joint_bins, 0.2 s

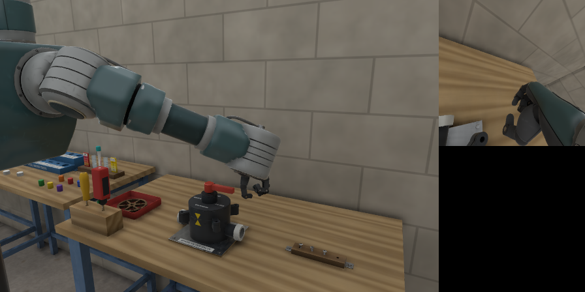R joints 55 46 -75 89 26 -77 87, 604 -267 118, 0 -7 -100, 80 -60 4, 10, tips 18 29 106, 18 65 108, 6 43 74, -10 40 66, -21 39 60. Torso joints 841. Base. Camera -272 -641 538, 84 49 -24, 50 -86 -1

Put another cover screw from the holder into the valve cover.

124 143 131 120 134 148 121 27 128 128 128 128 128 128 128 128 128 128 128 128 128 128 128 128 128 128 128
